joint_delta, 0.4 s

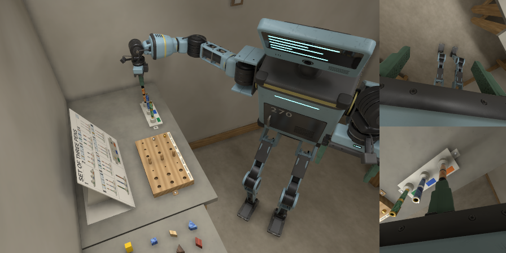R joints 115 113 -84 72 -91 95 -163, 173 -793 171, 0 0 -100, -85 -53 0, 0. L joints 142 34 -79 87 -68 115 -120, 483 194 413, 0 0 -100, 0 -100 0, 110. Torso joints 413. Base. Camera 1069 91 988, -61 -40 -68, -53 85 -2

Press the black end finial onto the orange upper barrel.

R495505525505499517501524 L508498503495502506500500 T495 B500500500
